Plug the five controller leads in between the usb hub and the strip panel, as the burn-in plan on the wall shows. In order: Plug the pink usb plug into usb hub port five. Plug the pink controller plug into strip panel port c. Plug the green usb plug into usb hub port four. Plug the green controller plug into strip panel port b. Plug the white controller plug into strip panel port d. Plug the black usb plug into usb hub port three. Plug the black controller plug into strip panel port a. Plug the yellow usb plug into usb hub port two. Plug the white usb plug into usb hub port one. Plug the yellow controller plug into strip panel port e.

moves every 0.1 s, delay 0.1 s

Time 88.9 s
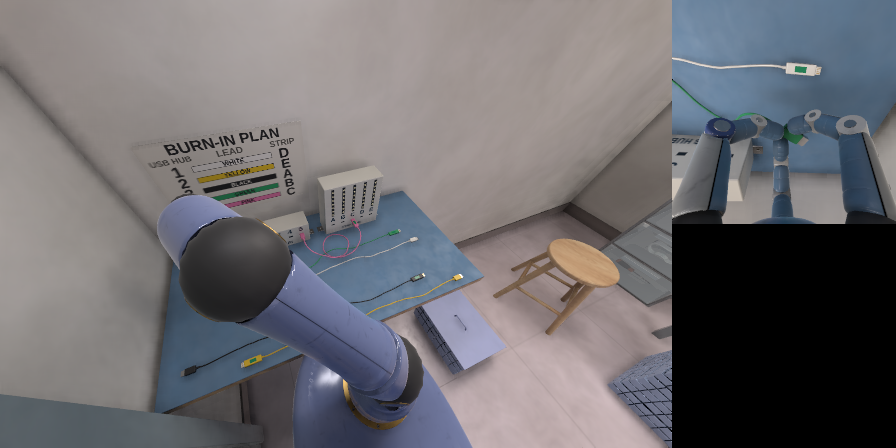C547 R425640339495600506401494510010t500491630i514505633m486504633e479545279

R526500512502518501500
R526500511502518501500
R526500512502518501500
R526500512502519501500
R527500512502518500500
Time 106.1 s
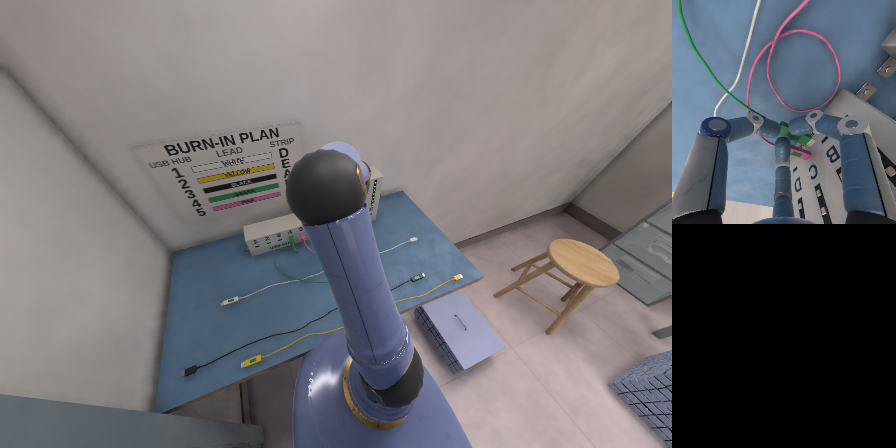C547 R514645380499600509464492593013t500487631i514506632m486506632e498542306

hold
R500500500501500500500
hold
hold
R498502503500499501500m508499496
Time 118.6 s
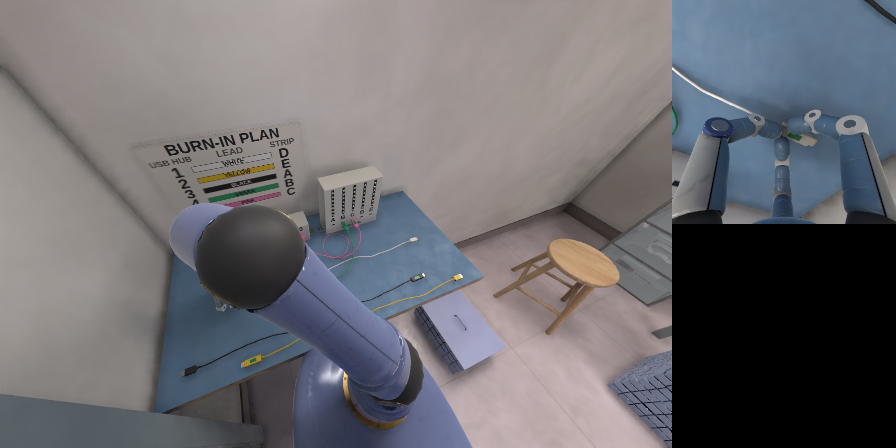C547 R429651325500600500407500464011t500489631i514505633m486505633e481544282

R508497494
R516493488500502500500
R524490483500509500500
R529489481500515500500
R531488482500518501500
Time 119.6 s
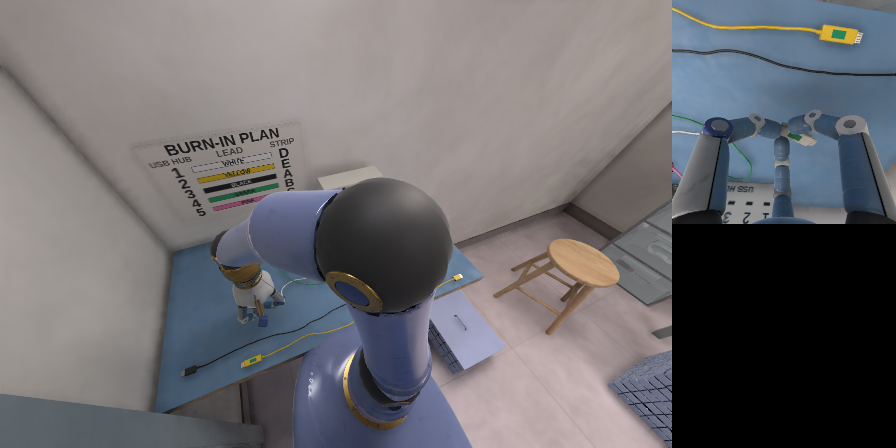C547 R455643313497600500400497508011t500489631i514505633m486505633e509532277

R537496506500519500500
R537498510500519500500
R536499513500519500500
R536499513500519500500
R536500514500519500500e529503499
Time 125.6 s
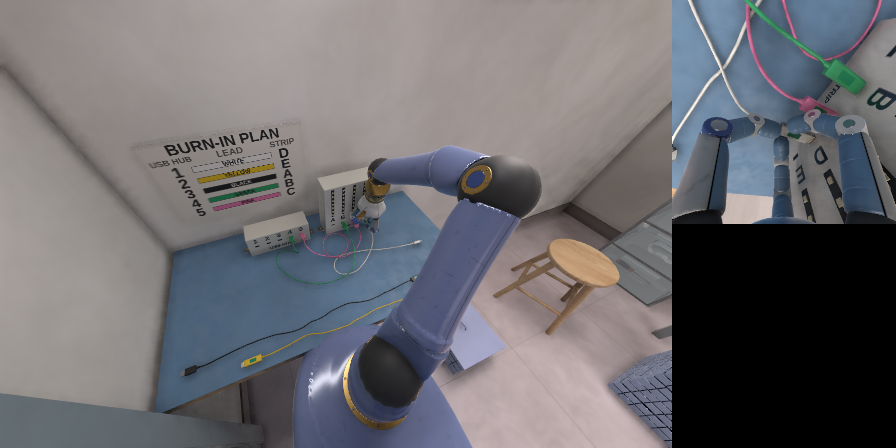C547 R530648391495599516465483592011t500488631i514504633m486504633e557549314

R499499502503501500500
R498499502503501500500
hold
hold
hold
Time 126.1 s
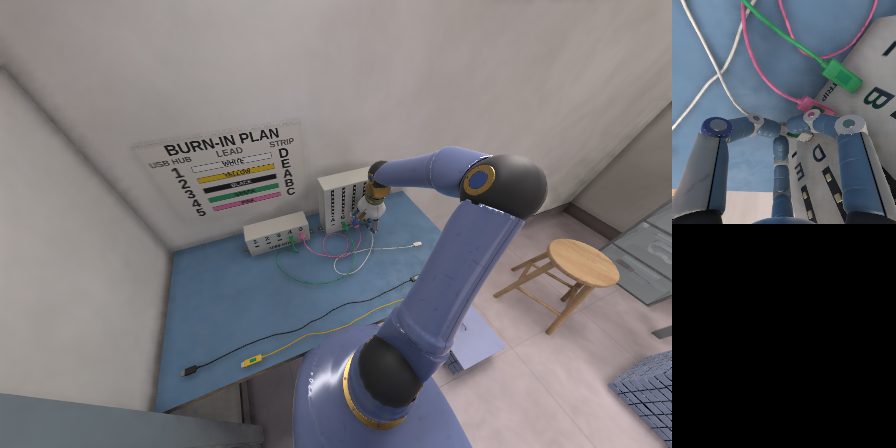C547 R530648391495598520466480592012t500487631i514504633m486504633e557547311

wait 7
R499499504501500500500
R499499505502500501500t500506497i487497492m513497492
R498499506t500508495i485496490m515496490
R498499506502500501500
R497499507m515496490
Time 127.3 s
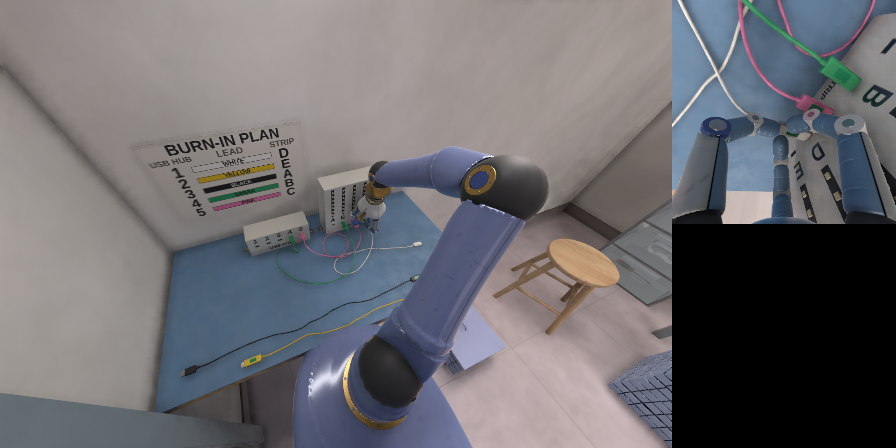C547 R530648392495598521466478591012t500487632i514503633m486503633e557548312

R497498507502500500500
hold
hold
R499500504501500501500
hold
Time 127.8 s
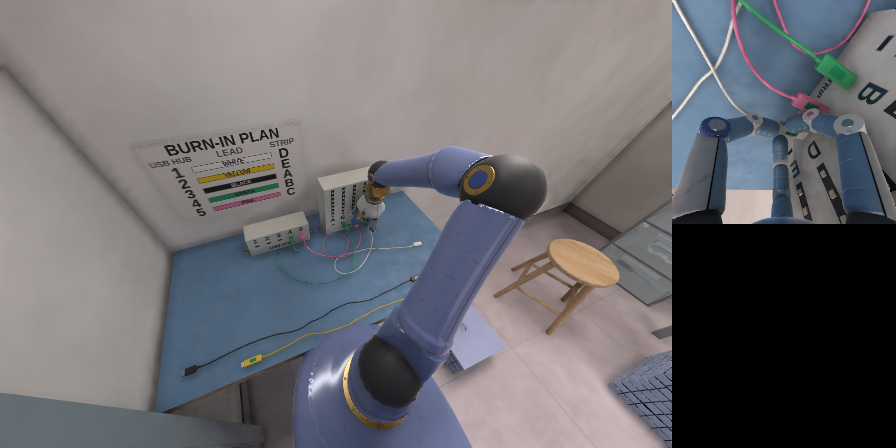C547 R529647393495597523466477591012t500486632i514503633m486503633e557548312

hold
R500499501t500508496i487496491m514496491
R501498498t500504497i491498493m509498493
R502497494t500497500i500503498m500503497
R503495491t500490501i506507499m494507499
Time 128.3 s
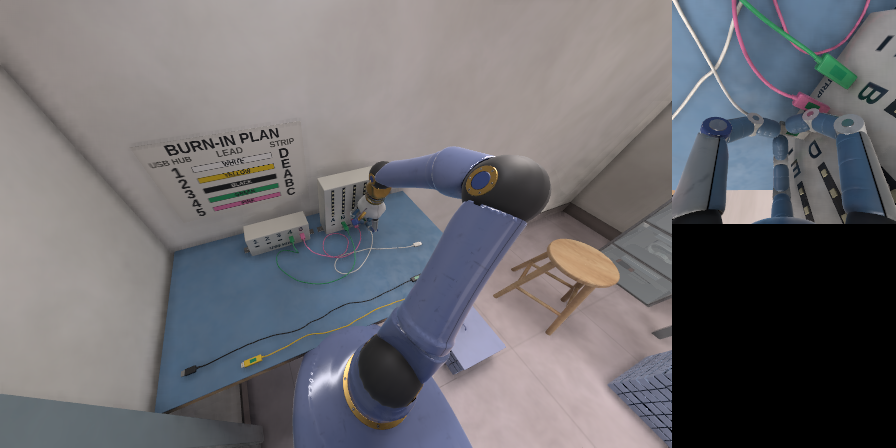C547 R530647392494597523466476591011t500487631i514503633m486503634e557547310

R504490489t500489503i507507500m493507500
R505487487i505506501m494506501
R504488481
R503490472499499499500
R502490463499494499500e487483465
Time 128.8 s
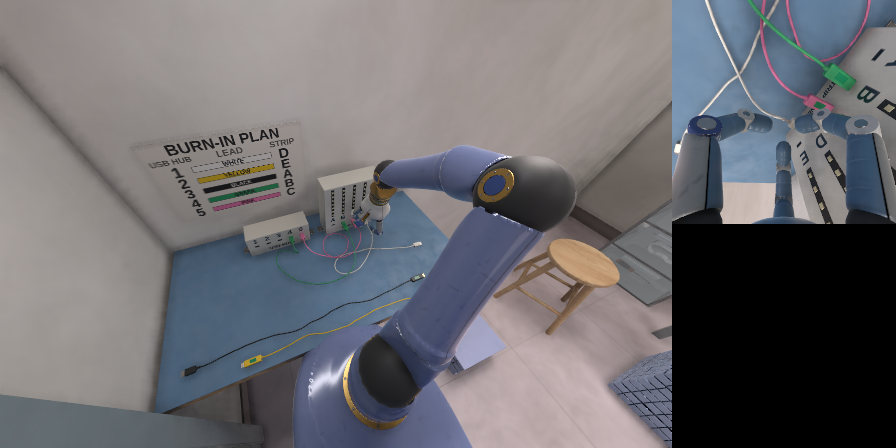C547 R532642386494597524466475591029t500477633i519511632m480511632e556543302

R502490456499489499500e485483458
R499490452498487498500e487486456
R494491450497486498500e497493456
R486493450497485499500e509499459
R478494452498485499500e518505463
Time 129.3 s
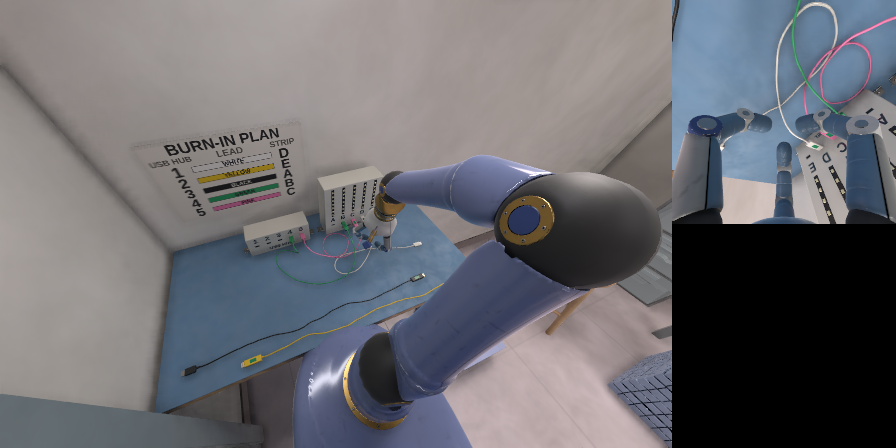C547 R531637362493597521449478583030t500477633i519511632m480512632e550535280

R469495457498485498500e518507473
R463497462498485498500e513506485
R458500467498484498500e507502496
R455501470498484499500e500499505
R453501472497485499500e495497510
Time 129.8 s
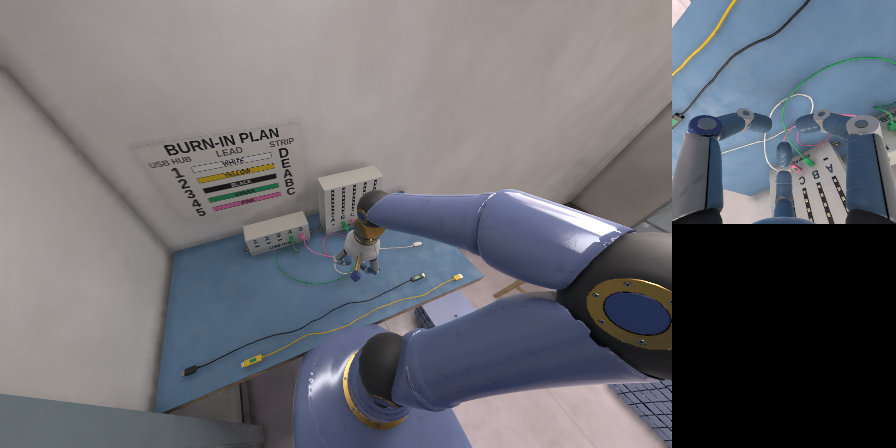C547 R513635341492598517428482567030t500477633i519511632m480512632e556537268

R453501472498485499500e490496513
R453502472498485499500e486495514
R453502472498485499500
R453502472498484499500
R453501472498484499500
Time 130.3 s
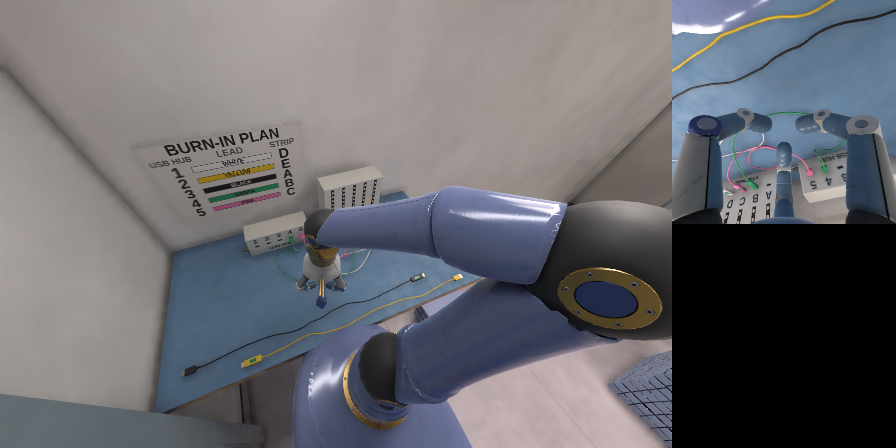C547 R488636326492599512412487546030t500477633i519511632m480512632e548534274

R453501472498485500500
R452502472497485500500
R452501472498484499500
R452501473498484499500
R452501472498485500500
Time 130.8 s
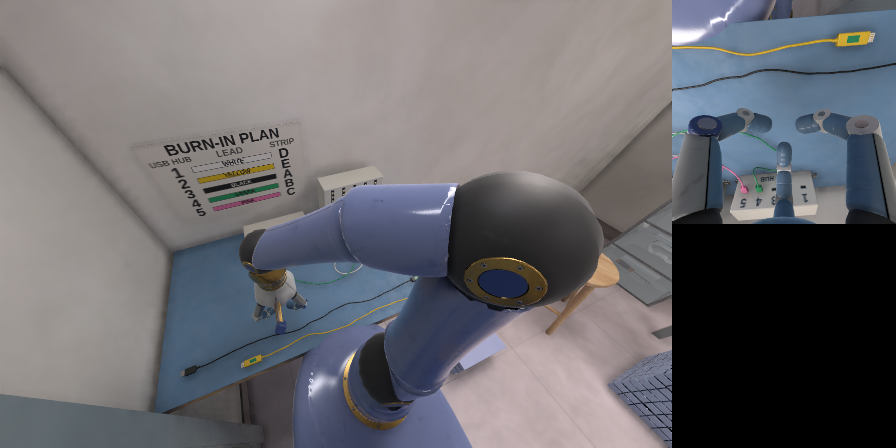C547 R463638311493600507402492519030t500477633i519511632m480512632e529531277

R452502472498485500500
R451501472498485499500
R452501472498485499500
R453501472498485499500
R456501474498486500500e463511488
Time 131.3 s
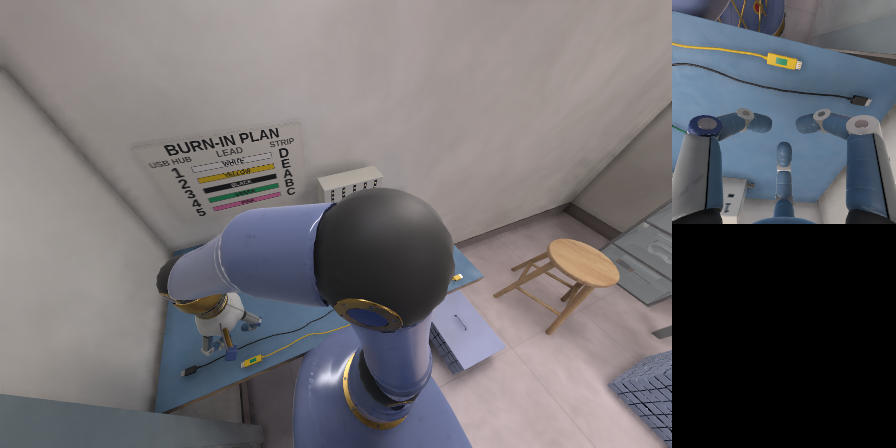C547 R438639296496600503400496492030t500477633i519511632m480512632e507533274

R460501477498487500500
R466501480498489500500
R473500484499492500500
R479500488499494501500
R488500493499496501500
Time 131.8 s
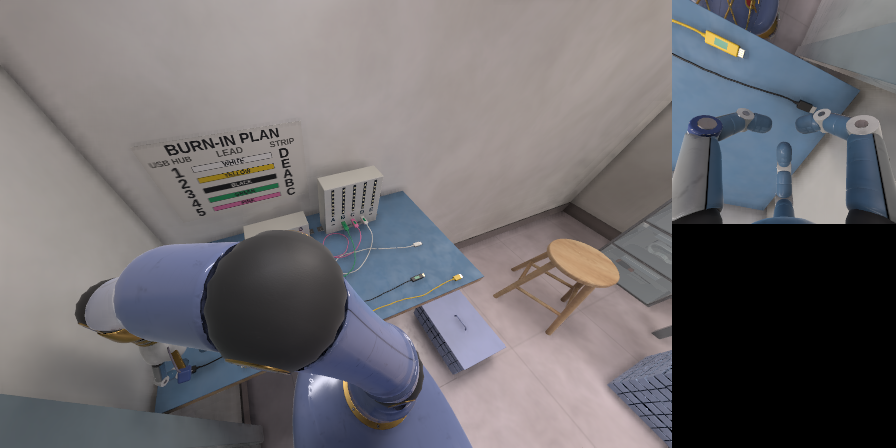C547 R419640285498600500404498472030t500477633i519511632m480512632e490539269

R496499498
hold
hold
R498510497500498500500t500502499i499499500m502499500
R497520495500497500500t500504499i498499499m502498499
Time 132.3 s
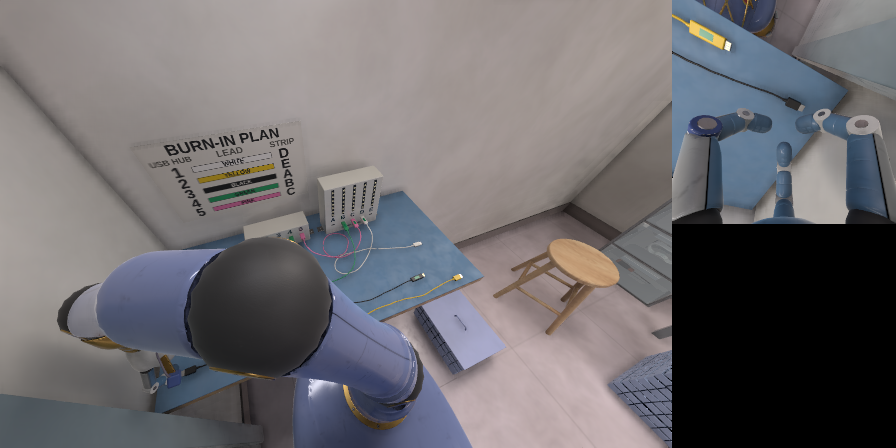C547 R416640283498600499405497468030t500477633i519511632m480512632e488539269

R498526494500497500500t500502500i499499500m501499500
R499527495500497500500t500502499i498499499m502499499
R499525497t500499501i500500501m500500501
R499521498500499501500
R500514499t500499501
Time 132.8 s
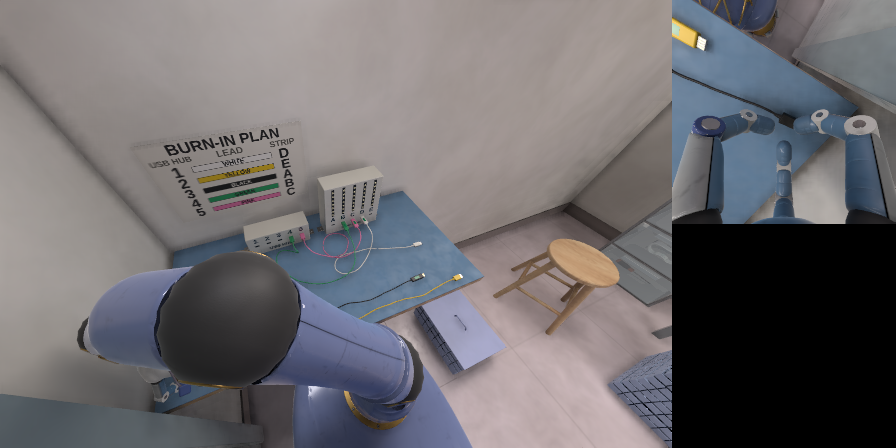C547 R415653281498600499407498464024t500480632i518510632m482510632e481543268

R501510500t500503500i498499500m502499500
R501505501t500505500i495497500m505497500
Rt500505500
R501499500t500504500i495497500m505497500
R501499500t500504500i495498500m505497500
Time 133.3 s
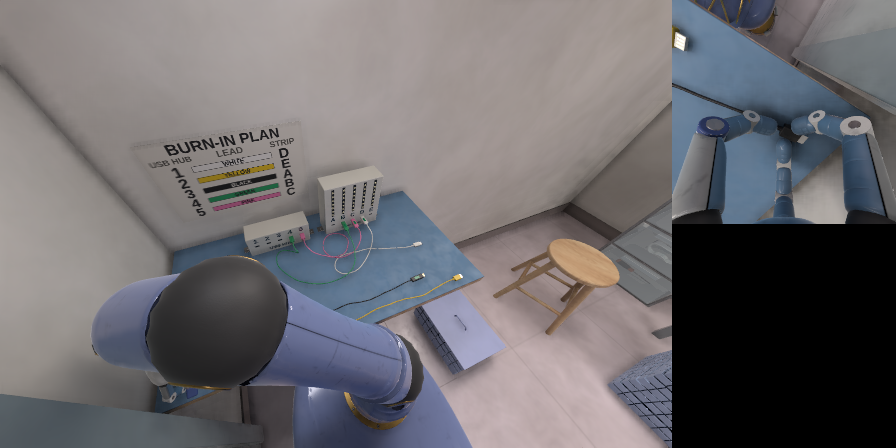C547 R415657281497600499407497463017t500484633i515508633m485508633e479545268

R502500501t500500499i498499498m502499498
Rt500503498i494497496m506497496
R501500501t500504497i491496494m509496494
R501500500
R502500500
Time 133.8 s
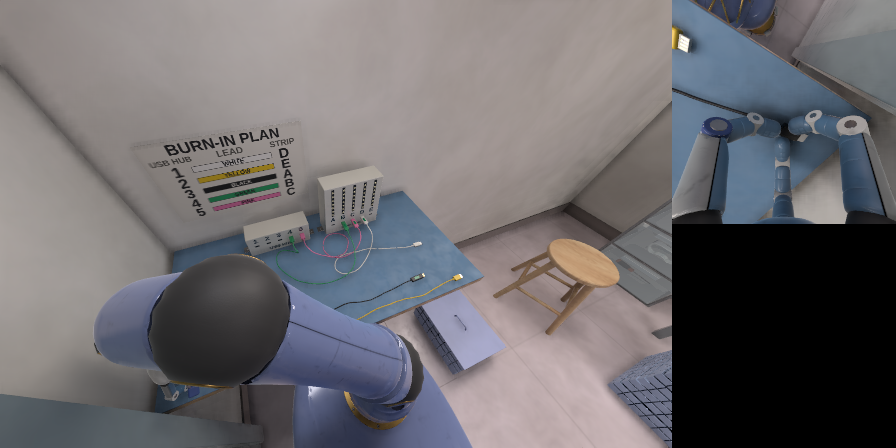C547 R415657281497600499407497463012t500488631i514506633m486506633e480544268

hold
R501498501
R500496501
R500493500
R500491500
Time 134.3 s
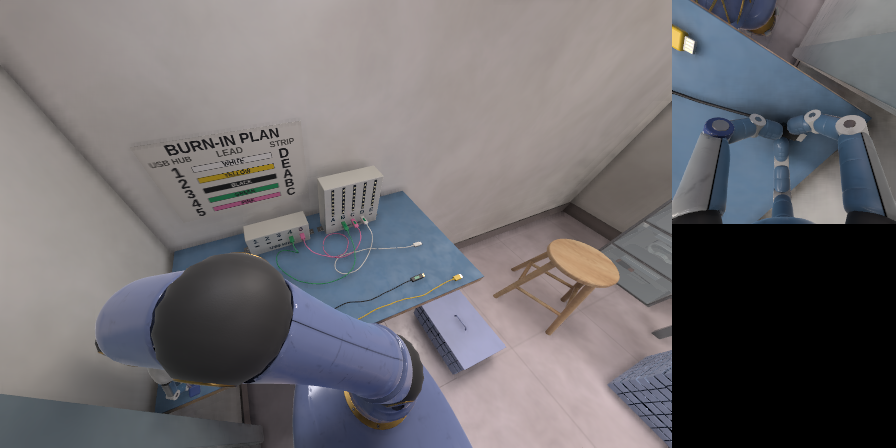C547 R416657281497600499407497463011t500490630i514505633m486505633e480544268

R500488500
R500486500
R500490500
hold
hold
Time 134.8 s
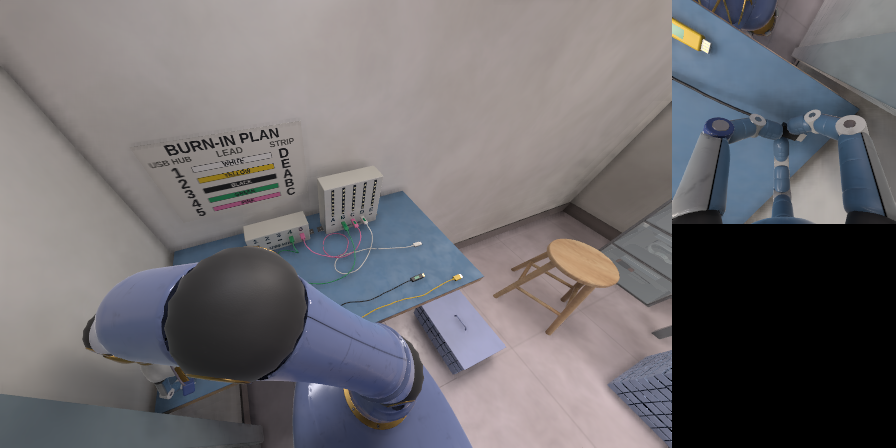C547 R416651281497600499407497463011t500490630i514505633m486505633e483542268

hold
R504491502
R509481505500502500500
R514475511501508501500
R517477517501515501500
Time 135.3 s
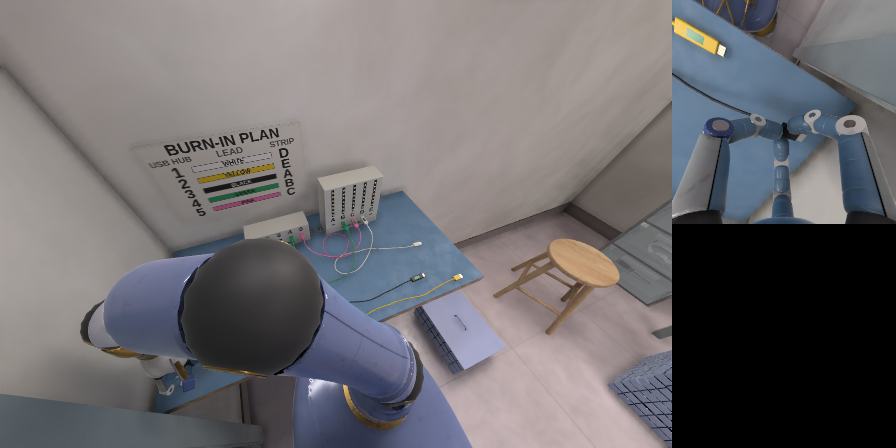C547 R418646283497600499406497466011t500490630i514505633m486505633e486540269

R519483524501518502500
R519490529501519502500
R518496531501519502500
R517499532502519502500
R518500532502519502500
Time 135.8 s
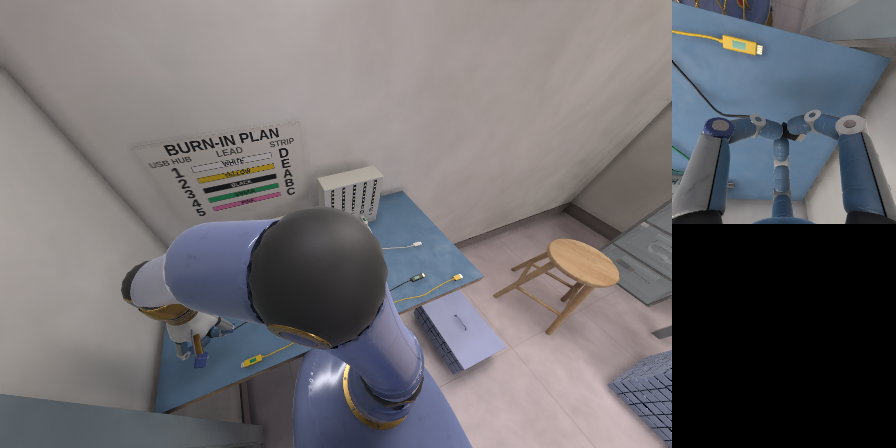C547 R428640297493600502400493499011t500490630i514505633m486505633e498535272

R518499532501519502500
R518499532501519502500
R518500533502519502500
R517500533502518502500
R517500532501518502500e503499501
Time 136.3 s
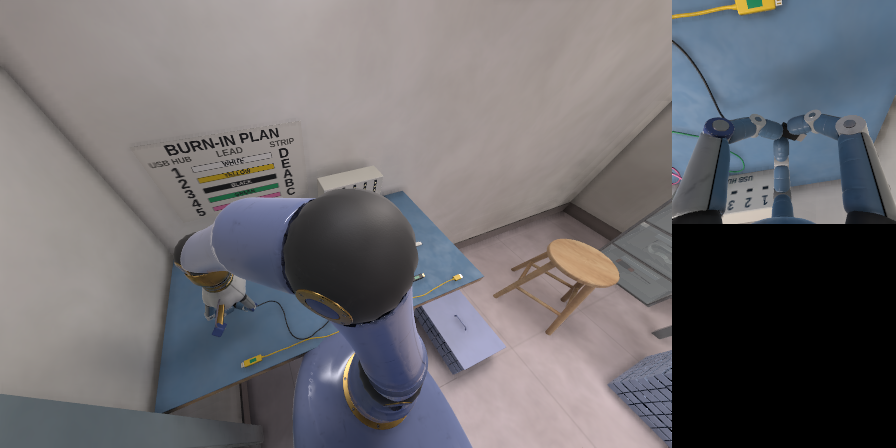C547 R438639314490599508406488533011t500490630i514505633m486505633e503534276

R517500532501519502500
R518500531502519502500
R518500532502519502500
R518499533502519502500
R517500533502519502500
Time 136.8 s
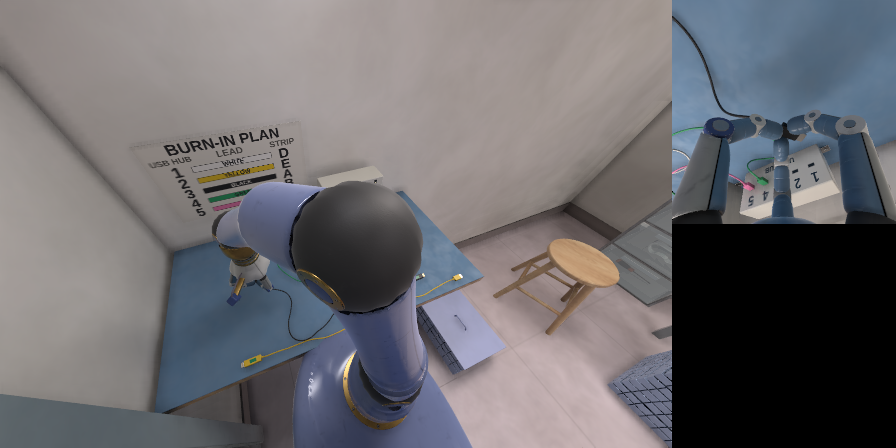C547 R447639332490599513424484563011t500490630i514505633m486505633e505533277

R517500532501519502500
R517500532501519502500
R516501532502518502500
R514504533502519502500
R511508533502518502500
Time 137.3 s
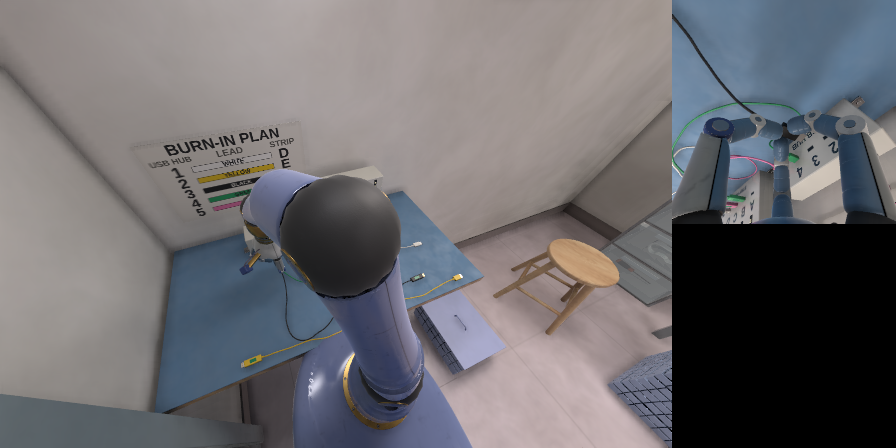C547 R457640349491598518451480585011t500490630i514505633m486504633e502535281

R506512529501512502500
R501514524501505501500
R498513518
R497510511
R498505505
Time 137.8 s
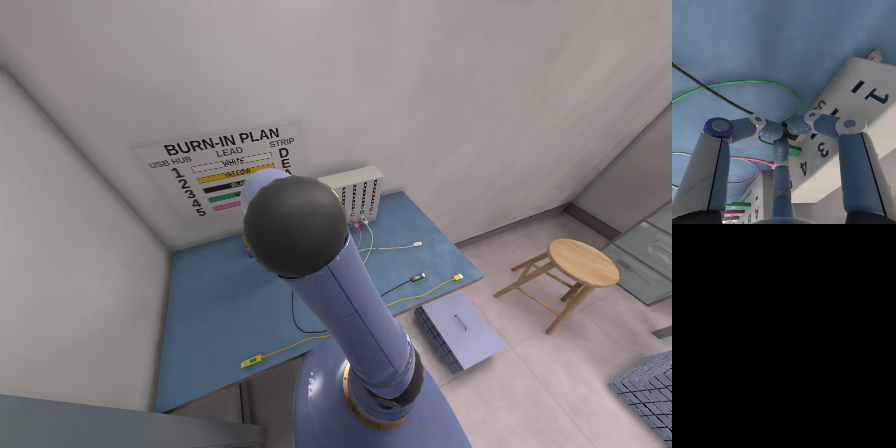C547 R459646362492598521465478591011t500490630i514505633m486504633e492539287

hold
hold
hold
R499501503
R497503506
R496503507501500501500
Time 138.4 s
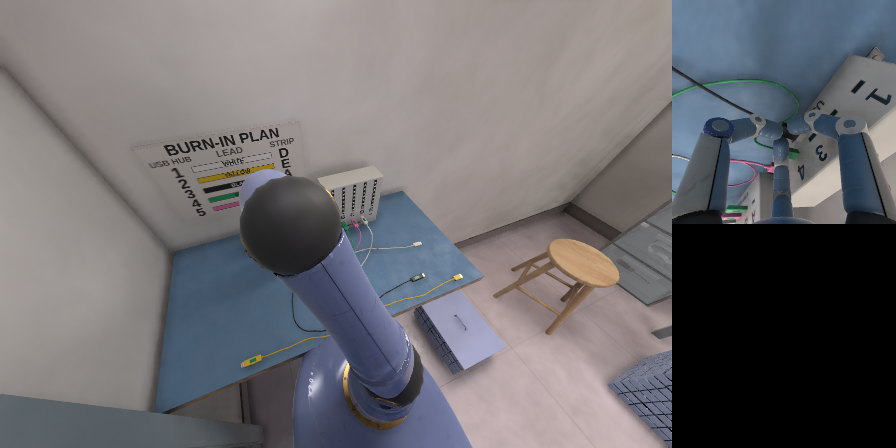C547 R458647364492597521465477591011t500490630i514505633m486504633e490540289

R496501506
R498500505
R499500504
R499500502503500501500
R499499501505500502500
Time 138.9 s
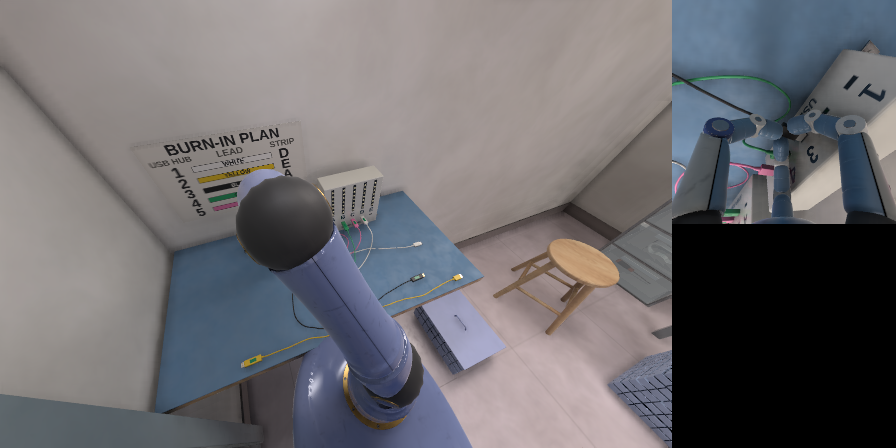C547 R456648367491597522465476591011t500490630i514505633m486504633e488542291

hold
R500498502
R499498502501500500500i491498495
R499497502
R499497502
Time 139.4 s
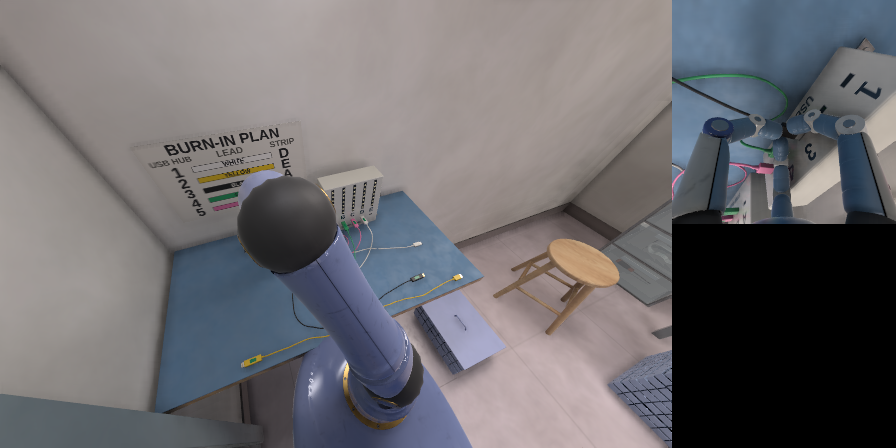C547 R456647367490596526465472589011t500489630i514504633m486504633e489541289

hold
R499498502
Rt500502499
hold
hold
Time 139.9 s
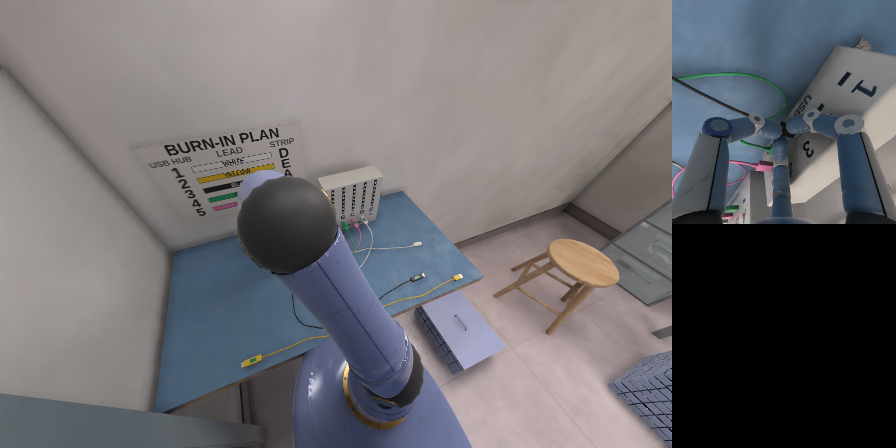C547 R456647368490596527465472589011t500488631i514504633m486503633e489541289

R499499502502500501500t500505498i488497493m513498493
R498498503505500502500t500506497i486496491m514496491
R498498504507500502500
R498498505508500503500
R498498505507500503500m514497491
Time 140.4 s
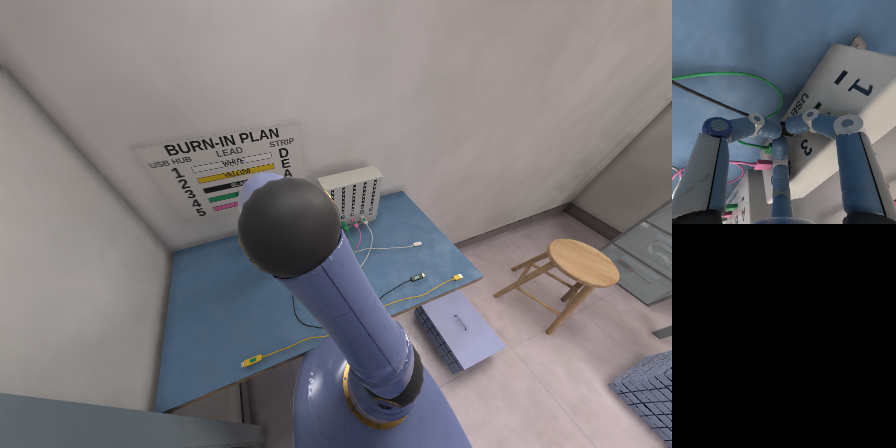C547 R455646368488594533466465587011t500488631i514503633m486503633e490540288

R498498505506500503500i487498492
R497499506506500502500m513498492
R497498506506500502500
R498499504t500504499i496499498m505500498
R500498502502501501500t500497503i505504504m496504504
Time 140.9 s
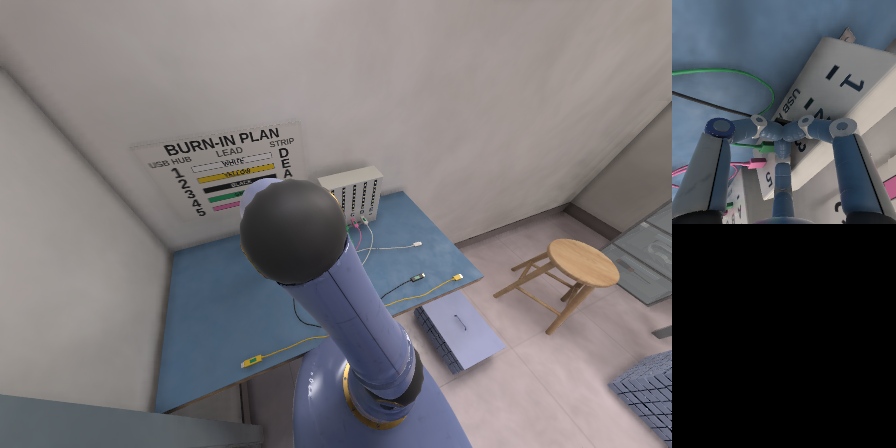C547 R455646370484589542468455583000t500491630i506502629m494502629e491539286

R499499502502501501500i505505505m495505505
R499499502t500498502i506506505m494506505
Ri505506504m495506504
Ri505507503m495506503
Rm496507503
R500500501i504507503m496507503
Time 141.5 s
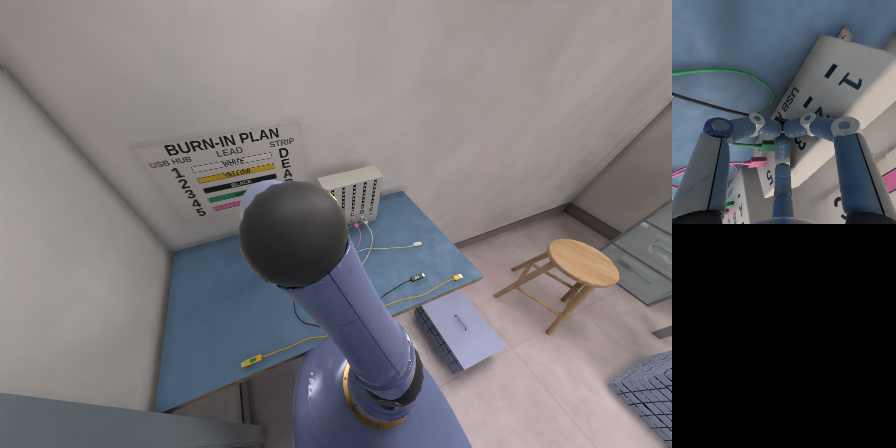C547 R455645370484588545469452582005t500488633i510503632m490504632e492539285

Ri504508503
Ri503507503m497506503
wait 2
R497499505i502506502
R496499506m498505502
R496499506
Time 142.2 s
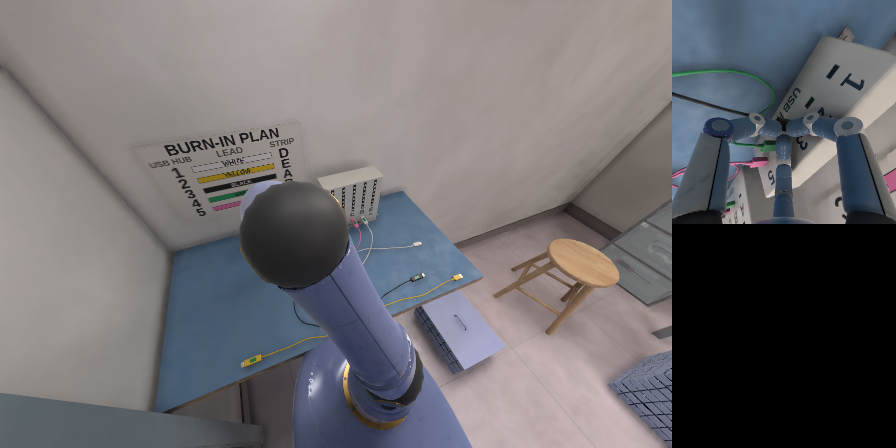C547 R455645370484588545469452582008t500488633i511505633m489505633e491539285

R497499506i502508503
Rm499507502
Ri502509503m500508502
R498500504499500500500i500506502m501505501
R500500501497500499500t500501500m502505501
R502500497494499498500
R502502496493499498500
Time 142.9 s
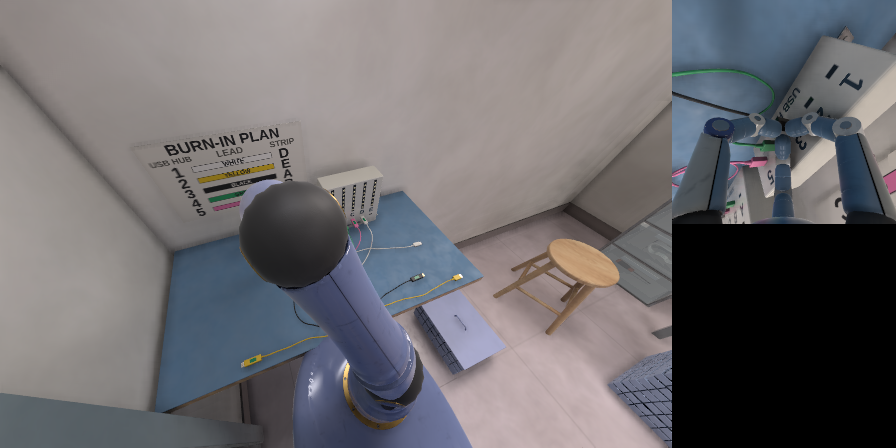C547 R455645369484589543468454583007t500489633i510505633m489505633e492539285

R502504497494500498500m502503500
R500503500i499501500m501500499
R499501503i500498499m500497499
R498500504i500497499
R498500504501500501500m500498500
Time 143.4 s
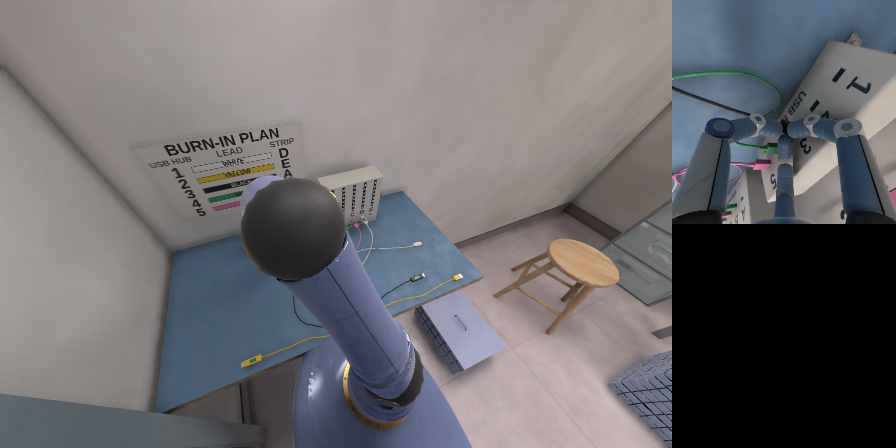C547 R455646369486592537467460586007t500489633i510507633m491507633e491539287

R498499504503500501500m500499500
R498497505504500502500
R498496505505500502500i499501500
R498496505505500502500t500505498
Rt500506497
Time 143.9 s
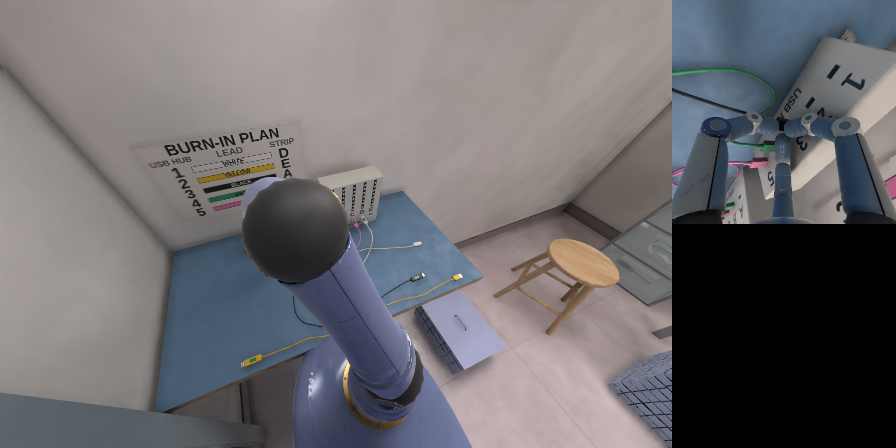C547 R455645370484589542468455583008t500485635i509504632m491504632e492539286

Rt500508496m500502500
Ri500503500
Rt500509495i500503501
Rt500506495i503505501m497504501
R499499502t500500495i509508501m491508501
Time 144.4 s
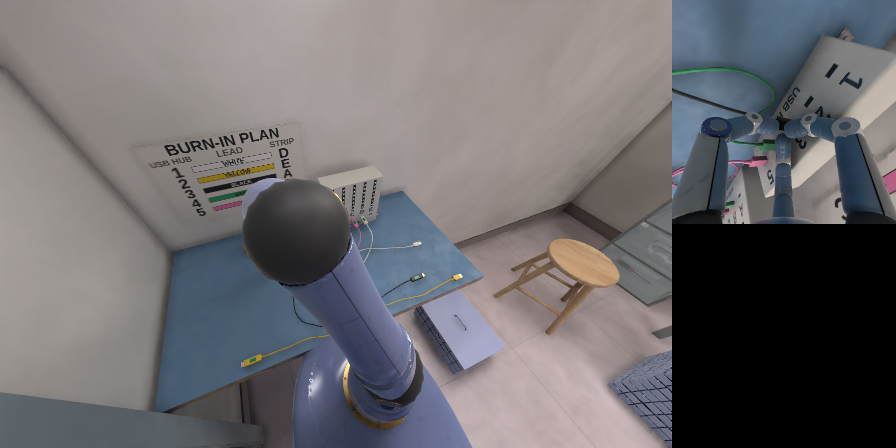C547 R455645370483589543468454583007t500485634i509504632m491504632e492539286

R500499499t500495495i514511500m486511500
R502497495t500492498i514512501m486511500
R503494494t500493502i512510501m489510501
R503490491t500496503i507507501m493507501
R504486489m500500501
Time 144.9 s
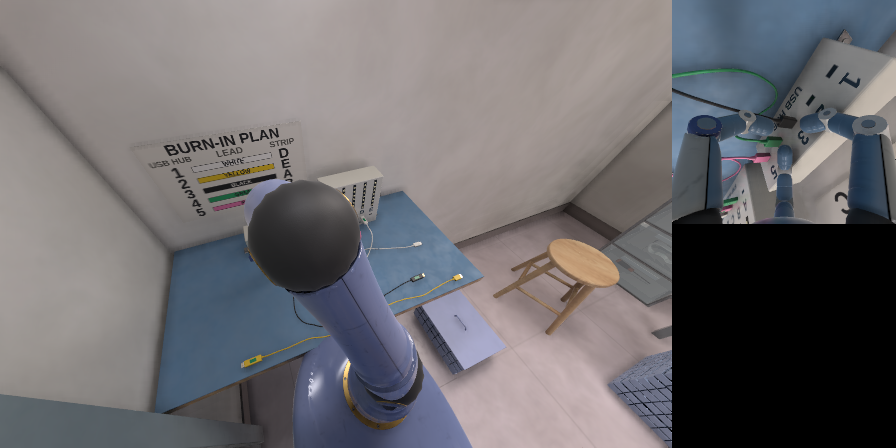C547 R456643367483588544469453582038t500478632i525517632m475516632e496537282

R506482488495500498500i497497501m504496501
R508481489491500496500i494494500m505495500
R509481490489500495500
R509483491490500495500m502498500
R505489495493500497500
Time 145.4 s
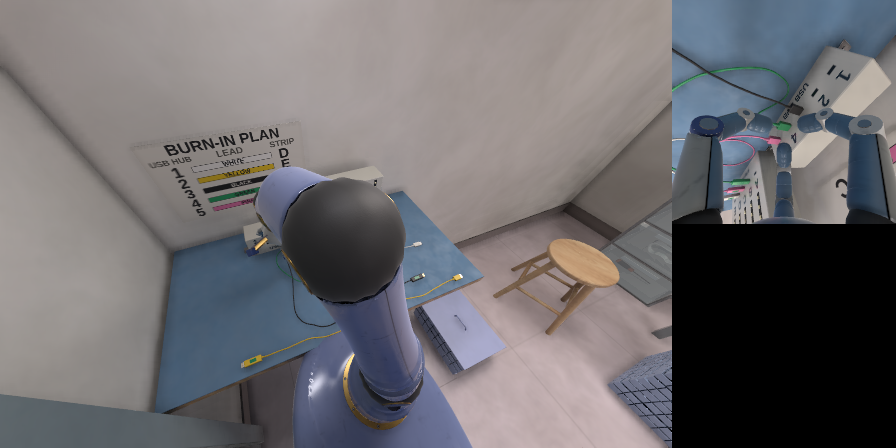C547 R460634361487594533466465587031t500477632i521512632m479512632e502534279

hold
R500500500
hold
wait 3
R500501500
hold
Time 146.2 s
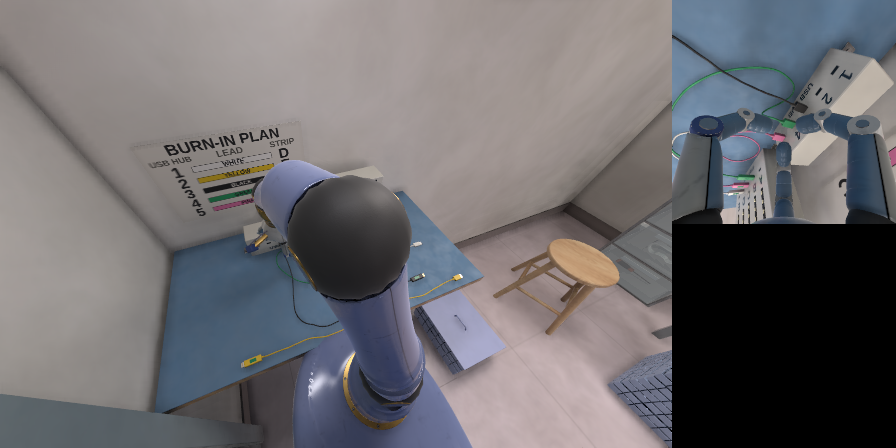C547 R461633360489595529466469589030t500478632i520512632m480512633e503534280

hold
hold
R512500497499506501500
R525501494498511501500
R535501492497515501500
R539501491497517501500
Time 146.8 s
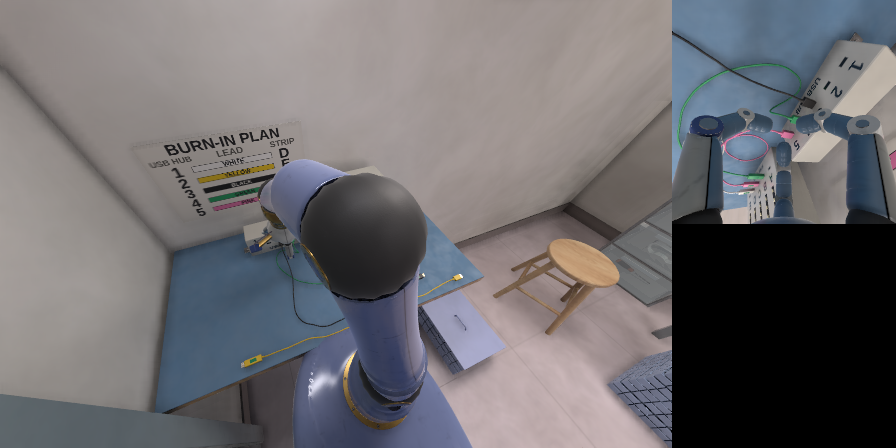C547 R466633359490595528473470592030t500478632i520512632m480511633e507533279

R542501491496518501500
R543501491496519501500
R543500491496519501500
R543499490496519501500
R543499491496518501500e541505496
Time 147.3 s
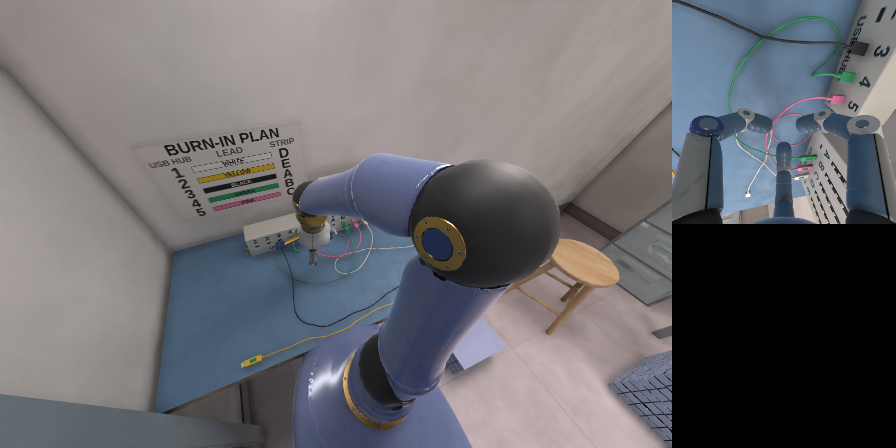C547 R488634353496597524506476597030t500477632i520512632m480511633e531532281

R543500491496518501500e535506492
R544500491496519501500e529506488
R543500490496519500500e524506486
R543500491495519500500
R543500491495519501500
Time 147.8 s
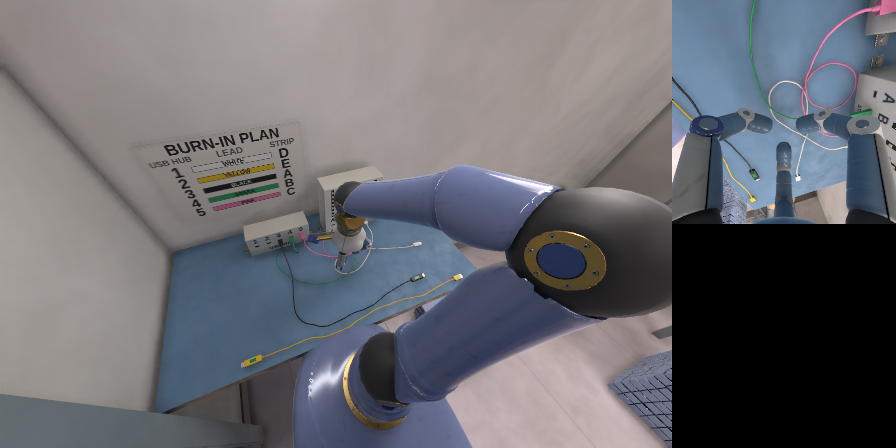C547 R511634348499598518539484591030t500477632i520512632m480511633e550535276

R543500491496519501500
R544500491496519500500
R544501491496518500500e509504486
R543503491496518501500e507504488
R543505491496519501500e502502491
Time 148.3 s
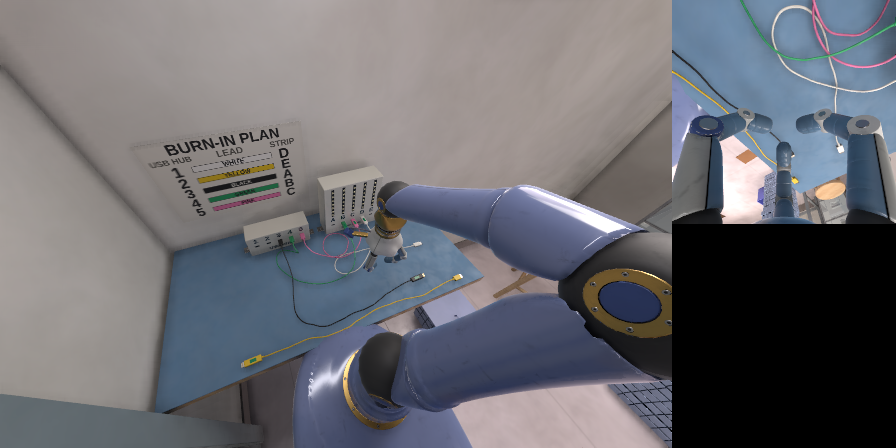C547 R535635343501600510568492573030t500477632i520512632m480511633e558538267

R542507491495519501500e498500495
R539507492496517500500e497499499
R534507494497515500500e497499501
R528506495497512500500
R521505496498509500500
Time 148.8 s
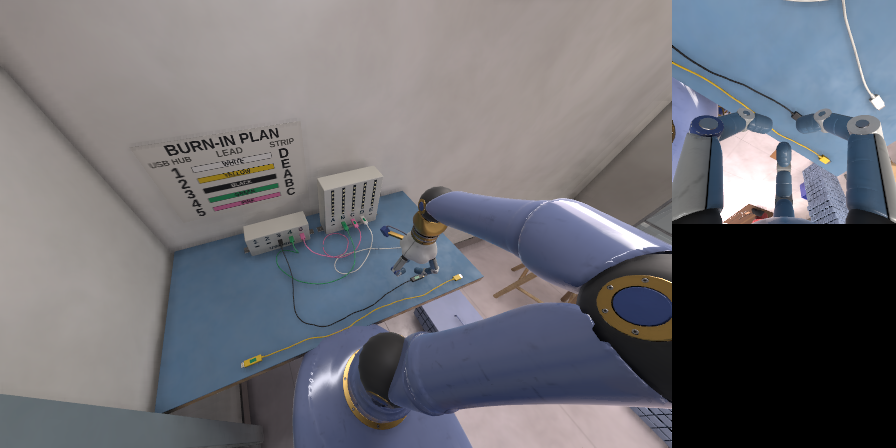C547 R555639338500600503588499548030t500477632i520512632m480511633e559538264

R512502497499505499500
hold
hold
hold
R501510504500501500500t500499500m501500500
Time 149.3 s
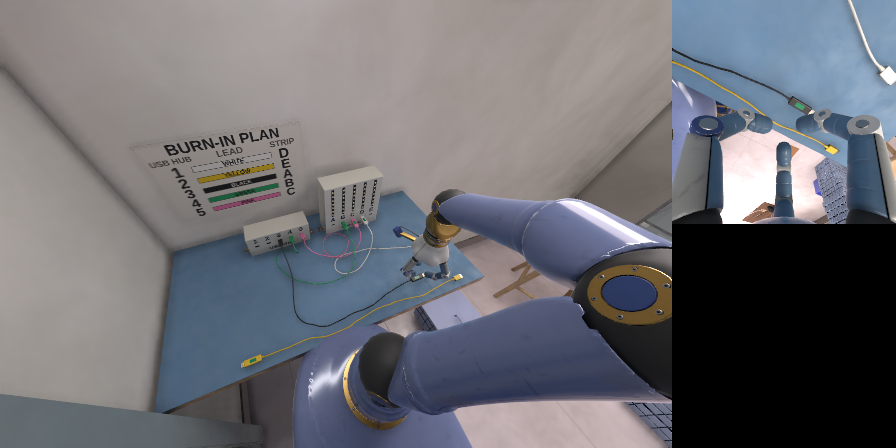C547 R561640336500600500591500541030t500477632i520512632m480511633e558538265

R502520507500502500500t500501499i497498499m504498498e503500520
R502526509500503500500t500501500i499499500m502499500e508503523
R502528507500503500500t500501500i499499500m501499500
R501526504t500503499i496498498m504498498
R501521502t500500501i499500500m501500500
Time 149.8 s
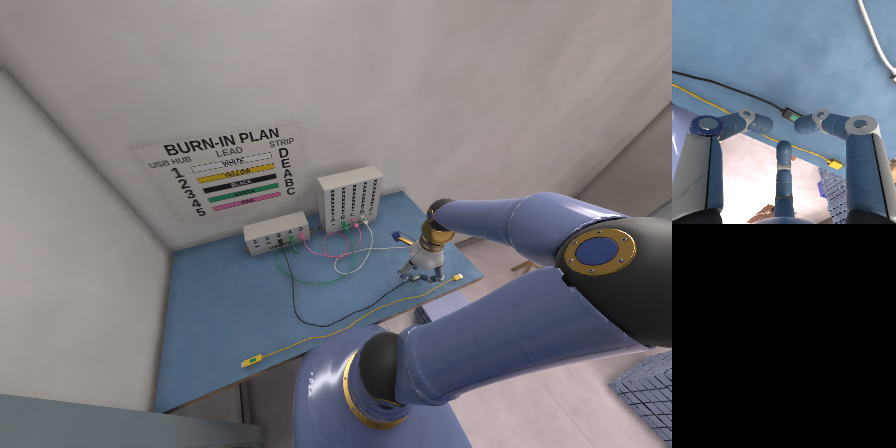C547 R562652339500600499593500537026t500478632i518510632m482510632e562540276

R500514501t500500501i500500501m499501501
R500509500t500501501i499500502m501499502
R499505500t500505500i497498501m503498501
Rt500505500i496498500m504497500
R499500499t500505500i496497500m505497500
